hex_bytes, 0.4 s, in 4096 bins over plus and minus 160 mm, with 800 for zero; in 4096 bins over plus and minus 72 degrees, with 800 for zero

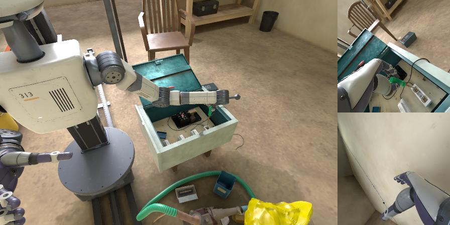R -218 279 126, 100 -1 -7, -7 -41 -91, 96, tips 15 -12 123, 21 106 124, 4 106 125, -13 107 122, -28 104 102. L 256 784 797, -4 100 3, 14 4 -99, 12, tips 16 -34 124, 24 -59 125, 7 -62 125, -10 -41 61, -21 -40 55. Base. Camera 1200, -2 71 70, 100 2 0

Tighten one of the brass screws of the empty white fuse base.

8008008008008008000008008008008008008008008008008008008008008008008068098797FB7F8808FFF800800800800800800800800800800800800800800800800800800
